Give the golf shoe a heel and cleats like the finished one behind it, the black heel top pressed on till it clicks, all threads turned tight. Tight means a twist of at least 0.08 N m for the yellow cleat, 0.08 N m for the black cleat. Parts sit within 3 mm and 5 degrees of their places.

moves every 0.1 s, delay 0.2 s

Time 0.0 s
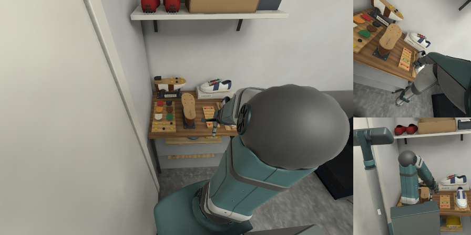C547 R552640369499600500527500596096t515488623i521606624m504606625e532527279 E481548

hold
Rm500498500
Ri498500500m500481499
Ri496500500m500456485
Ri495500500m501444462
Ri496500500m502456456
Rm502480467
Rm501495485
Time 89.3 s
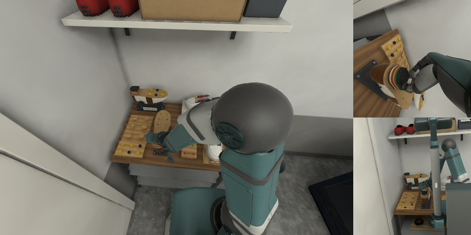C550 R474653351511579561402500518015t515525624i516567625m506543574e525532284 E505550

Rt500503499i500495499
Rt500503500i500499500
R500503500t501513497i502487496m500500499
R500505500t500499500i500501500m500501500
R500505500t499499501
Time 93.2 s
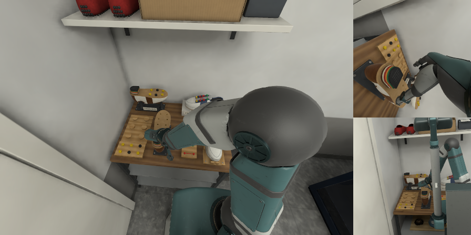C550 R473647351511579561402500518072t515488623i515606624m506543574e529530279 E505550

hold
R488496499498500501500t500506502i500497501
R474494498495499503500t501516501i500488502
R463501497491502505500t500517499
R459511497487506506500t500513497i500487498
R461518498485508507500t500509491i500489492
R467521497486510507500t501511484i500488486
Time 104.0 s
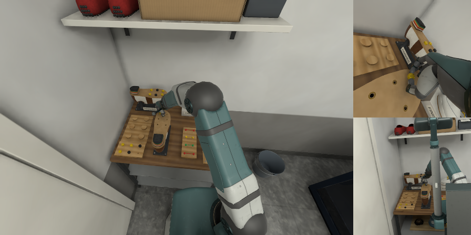C550 R474667405500600501458499591006t516532608i520561609m506545569e517557319 E505550

Rt501498499i499502499
Rt501497499i499505499
Rt499498500i500504500
Rt495499500i505502500
Rt490501500i510499500
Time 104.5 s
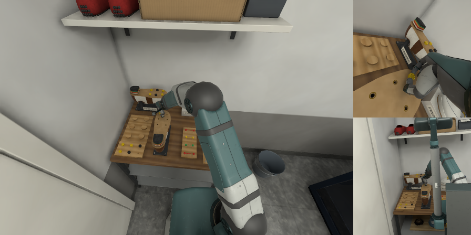C550 R474667405500600500458500591010t519529606i518564608m506545569e517557319 E505550

Rt488502500i512496500
Rt491504500i508495500
Rt498506499i501492499
Rt504510498i495490497
Rt507512496i493489495
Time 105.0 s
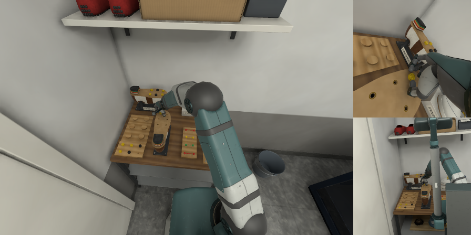C550 R474667405500600500458500591007t506531607i530561608m506545569e517557319 E505550

Rt508509497i495492496
hold
Rt509508496i495492495
Rt509508496i494492495
Rt509509495
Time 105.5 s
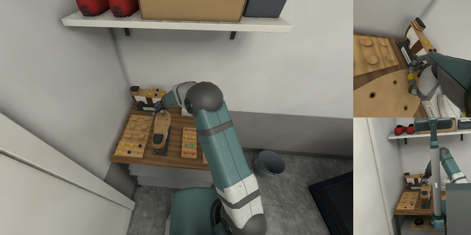C550 R474667405500600500458500591003t509534607i528558608m506545569e517557319 E505550

Rt509509495i495492495
Ri496491494
Rt507510494
hold
Rt502499499i499501499
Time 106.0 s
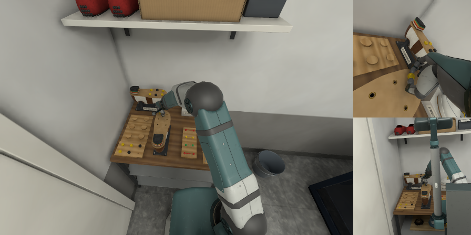C550 R474667405500600501458499591006t517532608i520561609m506545569e517557319 E505550

Rt501497499i499504499
Ri499505500
Rt497498500i503503500
Rt492500500i508500500
Rt487502500i511497500
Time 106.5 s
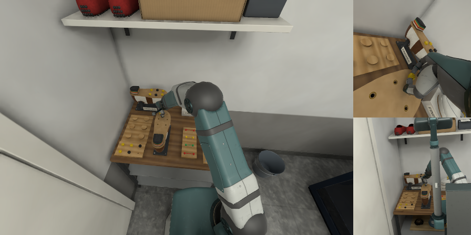C550 R474667405500600500458500591011t519529606i518565608m506545569e517557319 E505550

Rt488503500i509496500
Rt495505499i504494499
Rt503509499i498491498
Rt507512497i494488496
Rt508509498
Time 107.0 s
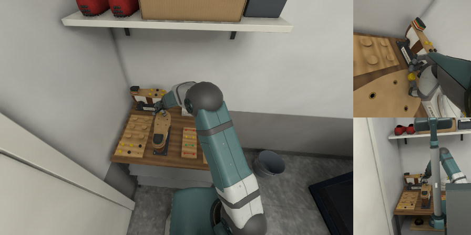C550 R474667405500600500458500591005t506533606i529560608m506545569e517557319 E505550

Rt508508497
Rt509508496i495492495
Rt509508495i494493494
Rt509509495
Rt509509495i494492495
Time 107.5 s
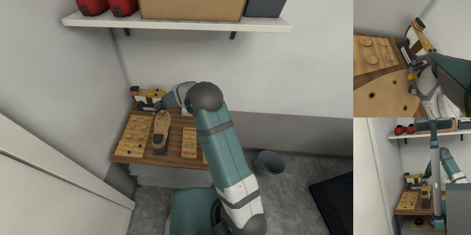C550 R474667405500600500458500591003t509533608i528558609m506545569e517557319 E505550

Rt509509494i495491494
R499501500t508510494
Ri498490494
Rt502499499i498500499
Rt502498499i499503499
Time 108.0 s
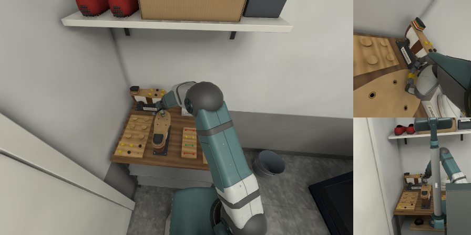C550 R474667405500600500458500591006t518532608i519561609m506545569e517557319 E505550

R500501500t502497499i499505499
Rt499498499i501504500
Rt493499500i505501500
Rt488501500i510498500
Rt487503500i511496500
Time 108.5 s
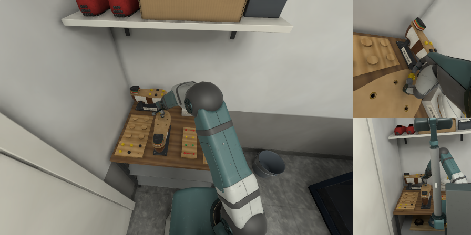C550 R474667405500600500458500591011t519529606i518566608m506545569e517557319 E505550

Rt492504500i507495500
Rt500507499i500492498
Rt506511498i495489497
Rt508512497i494489496
Rt508508498
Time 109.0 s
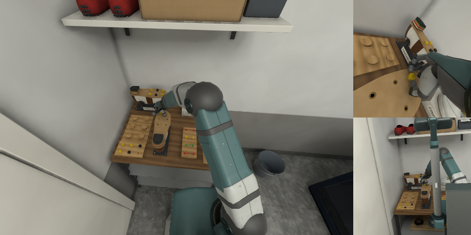C550 R474667405500600500458500591003t507534606i528558607m506545569e517557319 E505550

Rt509508496i495492495
Ri494492495
Rt509508495i493492494
Rt509509495
Rt509509494i495491494
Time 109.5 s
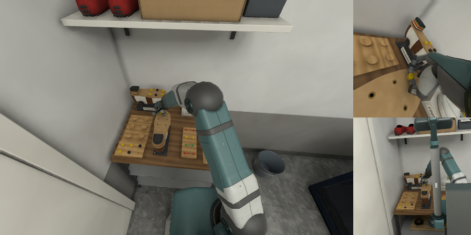C550 R474667405500600500458500591003t510533608i527558609m506545569e517557319 E505550

Rt508510494
Rt507510494i498490494
hold
Rt502499499i498502499
Rt501497499i499505499
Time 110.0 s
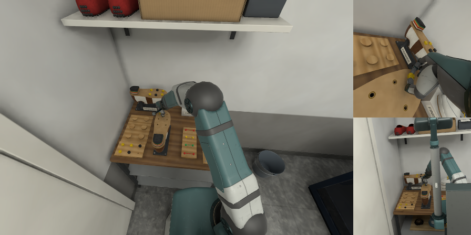C550 R474667405500600500458499591006t518532607i519561609m506545569e517557319 E505550

hold
Rt496498500i504503500
Rt491500500i509499500
Rt487502500i512496500
Rt490503500i509495500
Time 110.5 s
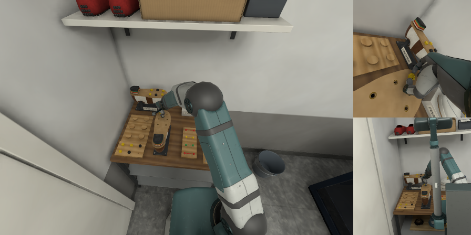C550 R474667405500600500458500591012t517529607i519566608m506545569e517557319 E505550

Rt496506499i502493499
R500500500t503510498i496490497
Rt507512497i493489496
Rt508508498
Rt509508497
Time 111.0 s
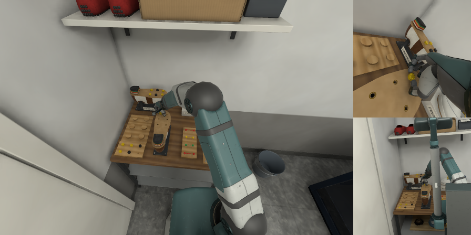C550 R474667405500600500458500591002t507534606i528558607m506545569e517557319 E505550

Rt509508496
Rt508508495i495492494
Rt508509495
Rt508509494i495491494
Rt508510494i497490494
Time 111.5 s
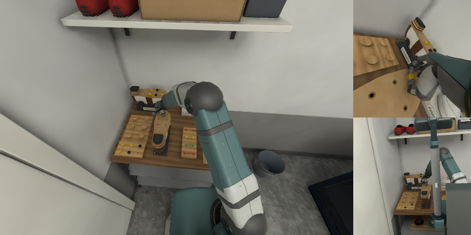C550 R474667405500600500458500591005t512533608i524560609m506545569e517557319 E505550

R499501500t507510494
Rt506510495i499490495
Rt502499499i498500499
Rt502498499i498504499
Rt501497499i499505499
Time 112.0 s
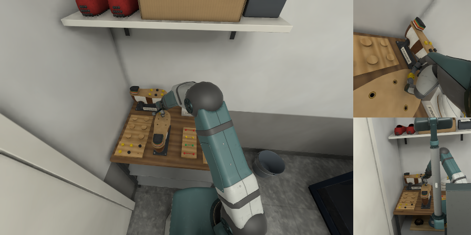C550 R474667405500600500458500591006t518532607i518561609m506545569e517557319 E505550

Rt498498500i502504500
R501500501t493499500i507501500
Rt488502500i511497500
Rt488503500i510495500
Rt493505500i505494500
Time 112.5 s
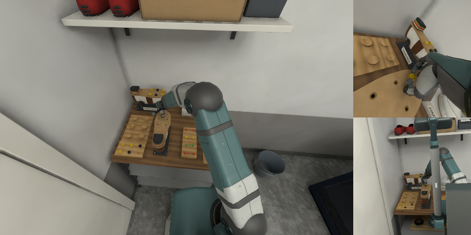C550 R474667405500600500458500591012t515529607i522566608m506545569e517557320 E505550

Rt501508499i499492498
Rt507511497i495489496
Rt509509498i494490496
Rt509508497
hold
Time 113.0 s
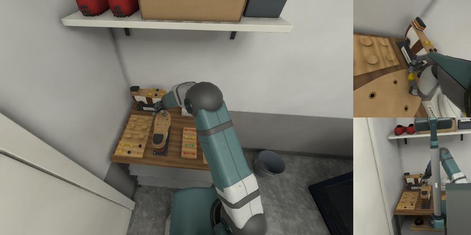C550 R474667405500600500458500591002t507534607i528557608m506545569e517557320 E505550

Rt509509495i495492494
hold
Rt509509494i495492494
R499501499t509510494i495492494
hold
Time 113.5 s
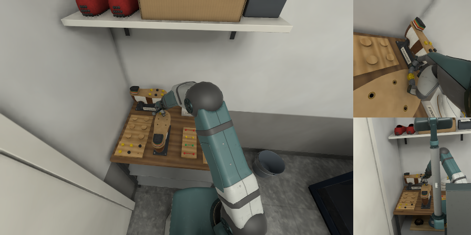C550 R474667405500600500458500591005t512533608i525559609m506545569e517557320 E505550

Rt507510494i497490495
Rt503499499i497500499
Ri498502499
Rt502497499i499505499
Rt500498499i501504499
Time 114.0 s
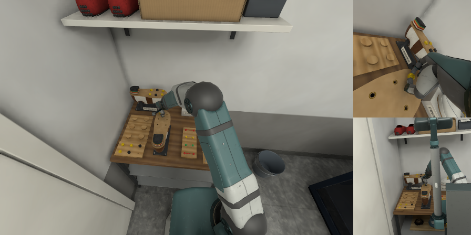C550 R474667405500600500458500591007t518531607i518561609m506545569e517557319 E505550

R501500501t495499500i505502500
Rt489501500i509498500
Rt487502500i511496500
Rt491503500i508495500
Rt498506499i502493499
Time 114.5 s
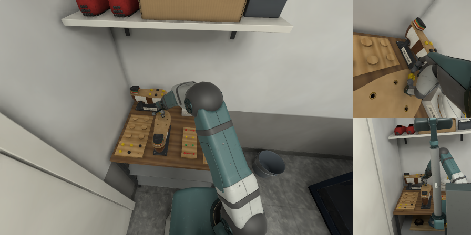C550 R474667405500600500458500591010t512530607i524565608m506545569e517557320 E505550

Rt505510498i496490497
Rt507512497i493489496
Rt508509498
Rt509508497
Rt509508496i495492495
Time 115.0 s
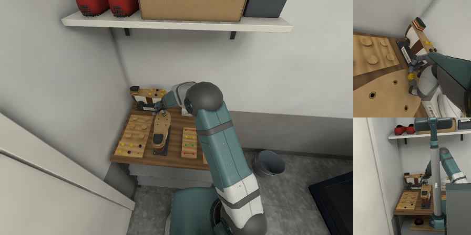C550 R474667405500600500458500591002t507534607i527558608m506545569e517557320 E505550

Rt509508495
Rt508509494i495492494
Rt508510494i495492494
Rt508510494
Ri498490495
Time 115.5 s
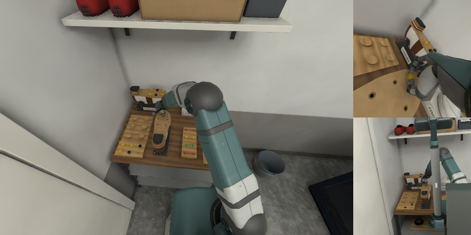C550 R474667405500600500458500591005t514532608i523560609m506545569e517557319 E505550

Rt505511494i500490495
Rt501499499i499501499
Rt501498499i499504499
Rt500497499i499505499
Rt497498499i503503500
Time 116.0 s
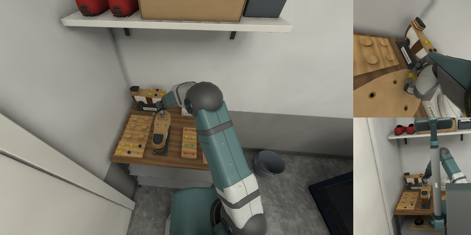C550 R474667405500600500458500591007t519531607i518561608m506545569e517557319 E505550

Rt492500500i508500500
Rt488502500i511497500
Rt489503500i510496500
Rt495505500i504494500
Rt502509499i497491498
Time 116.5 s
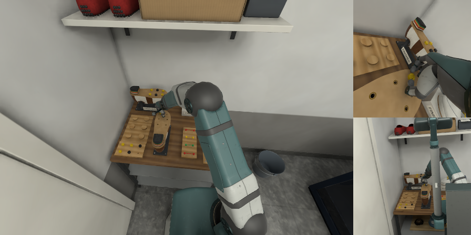C550 R474667405500600500458500591010t510530607i527564608m506545569e517557320 E505550

Rt507512497i494488496
Rt508509498i494491496
Rt508508497
Rt509508496
Rt509508495i495492494
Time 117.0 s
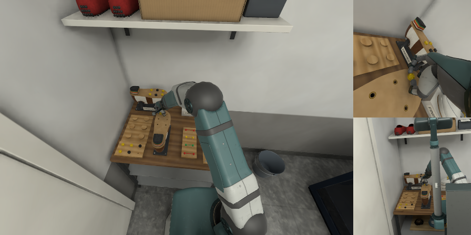C550 R474667405500600500458500591002t508534608i527558609m506545569e517557320 E505550

Rt509509495
Rt508509494i495492494
Rt508510494
Ri497490494
R499501500t506510495i499490495
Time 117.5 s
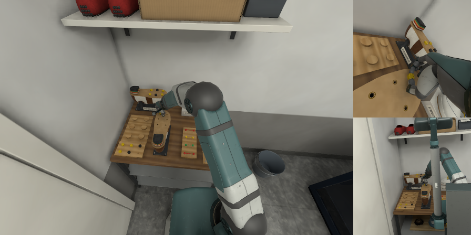C550 R474667405500600500458500591006t514532608i522561609m506545569e517557319 E505550

Rt502499499i498500499
Rt502498499i499503499
Rt502497499i499505499
Rt499498500i501504500
R501500501t494499500i506501500
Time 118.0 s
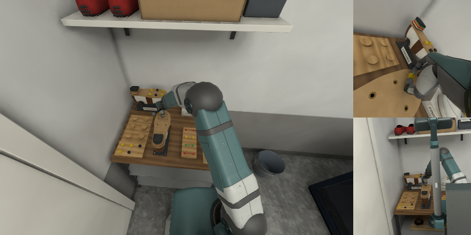C550 R474667405500600500458500591009t518530607i518563608m506545569e517557319 E505550

Rt489501500i511498500
Rt488503500i511496500
Rt492504500i506495500
Rt499507499i499492498
Rt506511497i495489496
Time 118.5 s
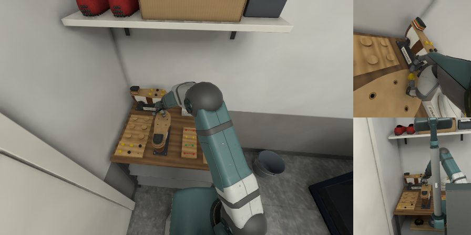C550 R474667405500600500458500591009t508530607i529563608m506545569e517557320 E505550

Rt508512496i494489495
Rt508508498i495492497
Rt508508497
Rt509508496i494492495
Rt509509495i495492495
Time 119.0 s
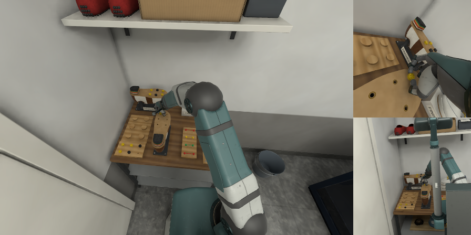C550 R474667405500600500458500591002t508534608i527558608m506545569e517557320 E505550

Rt509509494i495492494
Rt509510494i496492494
Rt508510494i496491495
Rt507510494
R499501500
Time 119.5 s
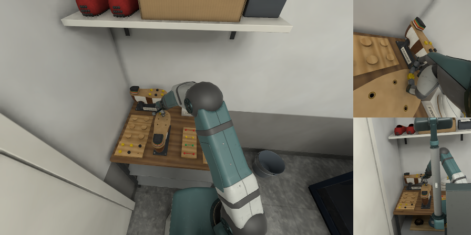C550 R474667405500600500458500591006t515532608i521561609m506545569e517557320 E505550

Rt502499499i499502500
Rt502498499i499505500
Rt501497499i500505499
Rt497498499i504503499
Rt491500500i509500500
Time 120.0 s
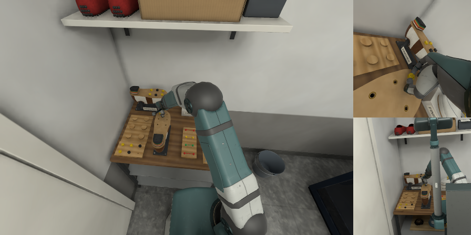C550 R474667405500600500458500591009t519530607i518563609m506545569e517557320 E505550

Rt487502500i511496500
Rt489504500i508495500
Rt496506499i502493499
Rt504510498i497491497
Rt508512497i494489496
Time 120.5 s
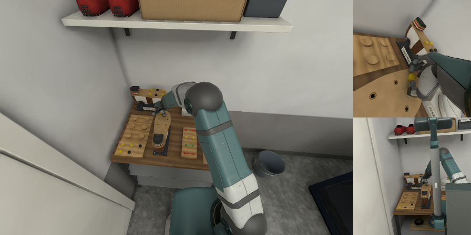C550 R474667405500600500458500591007t506531606i529561608m506545569e517557320 E505550

Rt509509498
hold
Rt509508496i495492495
Rt509508495i494493494
R500501500t510508495
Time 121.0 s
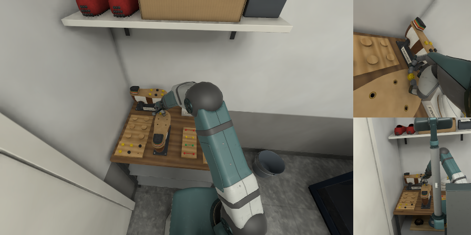C550 R474667405500600500458500591002t508534608i527557609m506545569e517557320 E505550

Rt511509495i495492495
Ri496491495
Rt510510494
hold
Rt506509495i499491495
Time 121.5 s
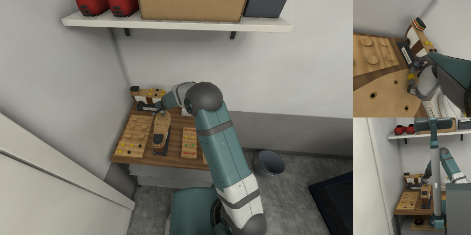C550 R473667405500600500458500591005t512533608i521561609m506545569e517557319 E505550

Rt506503497i499497497
Rt506498499i498503499
Rt506497499i499505499
R500500501
R501500501t501498500
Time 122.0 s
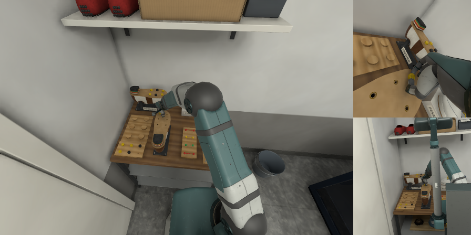C550 R473667405500600500458500591008t517531607i518562608m506545569e517557319 E505550

Ri501501500
Rt499500500
Ri500501500m500500501
Rt498499500m500499504
Rt499498500m500499505
Rt499499500i499499500m500499504
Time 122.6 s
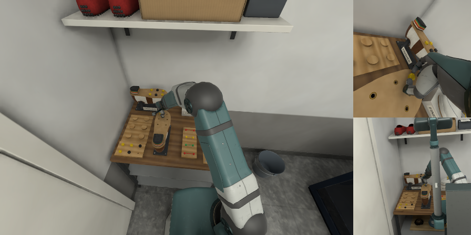C550 R474667405500600500458500591012t518529606i518566608m506545569e517557320 E505550

Ri500499500
Rt500505500i500495500
hold
R501500499i500495500
Rt500498500i501495500
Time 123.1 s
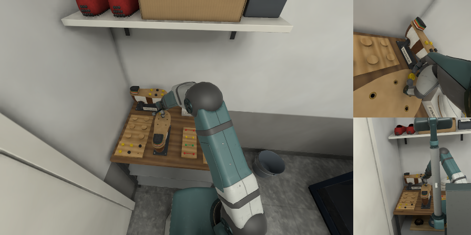C550 R474667405500600500458500591008t517530607i518563608m506544574e517557320 E505550

R500500500t500499499i500498499
Rt500504498i501494497m500500498
Rt501509496i502491495m500500497
Rt501510496i502490494m500500497
Rt501510496i502488494m500500497
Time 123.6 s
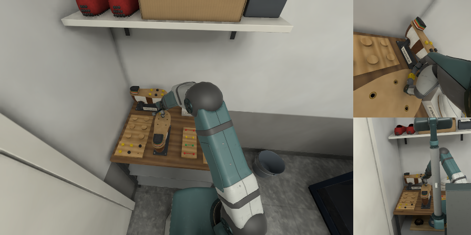C550 R474667405500600500458500591006t517531606i518561608m506544572e517557319 E505550

Rt500507497i501491496m500500497
Rt500504498i501494497m500500497
Rm500500497
Rm500500497
Rt501509496i502492496m500500501
Rt500501499i500501499m500500503
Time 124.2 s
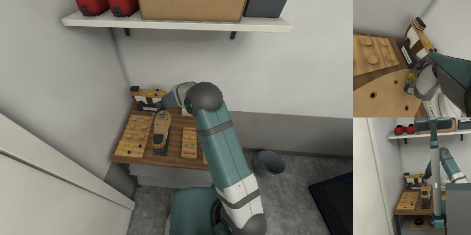C550 R474667405500600500458500591006t517532606i518562608m506544567e517557319 E505550

Rt500497500i500505500m500500505
Rt497497500i502504500
Rt493498500i507502500m500500503
Rt489501500i510498500m500500502
Rt489503500i510496500m500500502
Rt494505500i505494500m500501502
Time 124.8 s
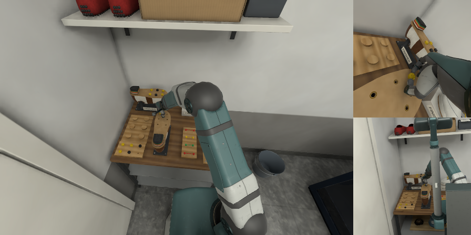C550 R474667405500600500458500591010t513529606i522566608m506544572e517557319 E505550

Rt502508499i499491498
Rt507511497i494489496
Rt509509498i494490496m500500501
Ri495492496
Rt509507497
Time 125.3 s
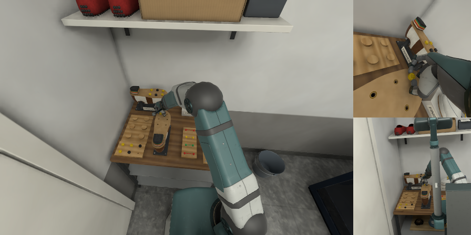C550 R474667405500600500458500591001t507535606i528558608m506545574e517557320 E505550

Rt509508496i495492495m500500501
Rt509508495
Rt510508495i494493495
Rt510508495
Ri495492495
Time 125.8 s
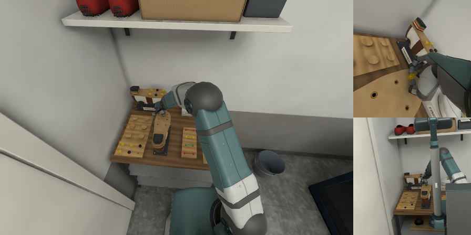C550 R473667405500600500458500591002t509534607i525559609m506544576e517557319 E505550

Rt509509495
R504501503499501500500t504509495
Rt504505496i499495496
Rt503499498i500502498
Rt502496499i499506499
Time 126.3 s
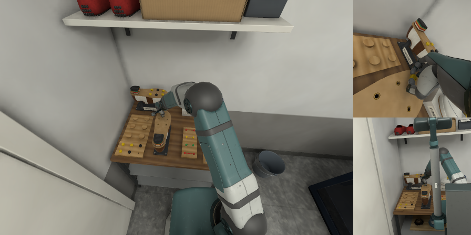C550 R473667404500600500457500591004t513533607i520561609m506544576e517557320 E505550

Rt502496500
hold
Rt502499500i499501500
R499500500
Rt499500500
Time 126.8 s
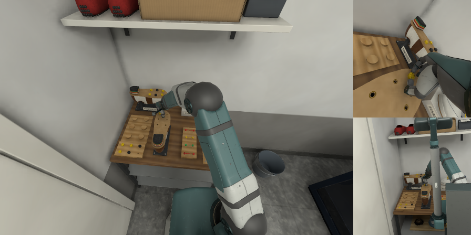C550 R474667405500600500458500591011t516529606i519566608m506544576e518557320 E505550

Rt500499500i499500500m500499499
Rt500498500
Ri499501500
R498493498501499500500t500496500i499503500
R495484494501498500500
